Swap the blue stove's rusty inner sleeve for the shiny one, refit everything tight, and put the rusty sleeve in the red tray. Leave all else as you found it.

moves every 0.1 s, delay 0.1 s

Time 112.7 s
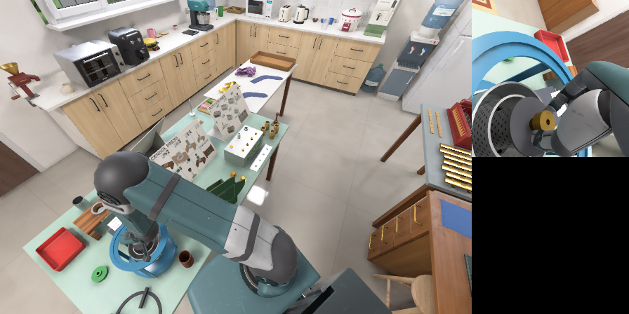C549 R395708317500597524400500498011t515527624i515563625m507544569e447571302

hold
R501500500499501500500m500500497
R501500501496505500500
R500500502493509500500m500500497
R500500502491512501500
R501500502491513501500
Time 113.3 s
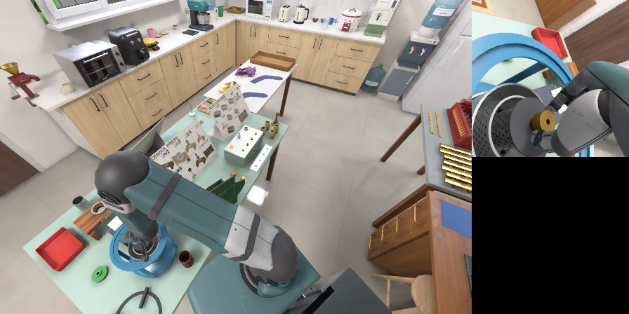C549 R395708317501598518400500508011t515527624i515563625m507544565e447571302

R501500502491513501500t503523493m499501498
R501500502492512502500
R501500502492512503500
R501500502492513503500
R501500502492513503500
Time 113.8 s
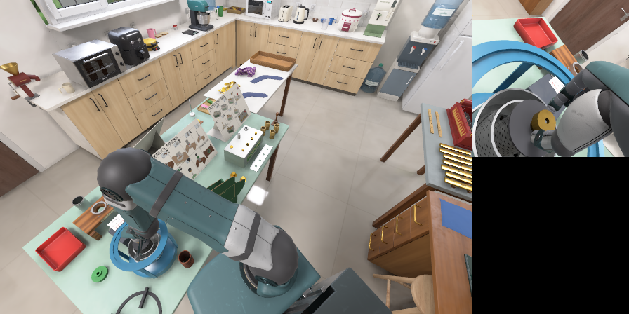C549 R395708317500600501405499531012t514528624i515564626m506545562e447571304

R501501501492513503500
R501501501492512504500
R502500501492512504500
R502501501492512504500
R502501501493512505500
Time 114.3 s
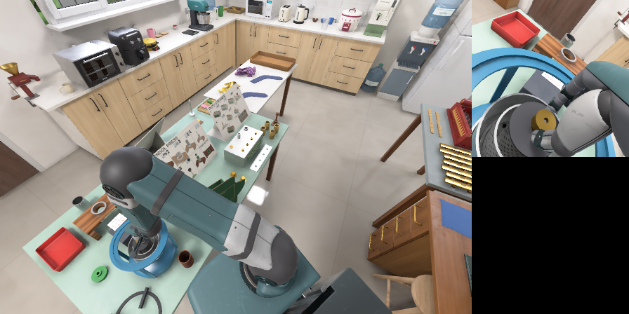C549 R395708317492599487415500552012t514528624i515564626m506545562e447572305

R501500501496507503500
hold
R500500500500500500500
hold
R500500500499501501500
R501501500496506503500
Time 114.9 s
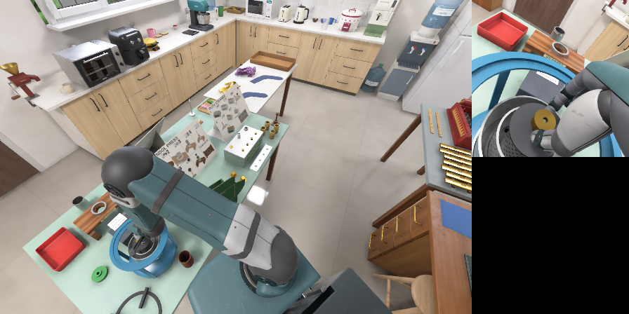C549 R395708318487598482419500559012t514528624i515564626m506545562e447572306

R502501500493511506500
R502501500492513507500
R502501501492513508500
R502501500492512509500
R502501500493511509500t504522492
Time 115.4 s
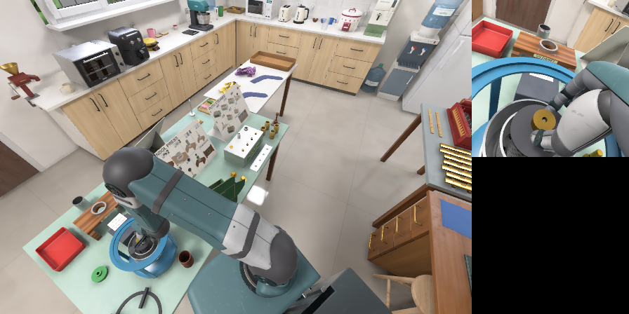C549 R396708318471592474433500574012t514528624i515564626m506545562e446574307

R502501500495507506500
hold
hold
R501501500498504504500
R501501500495507507500
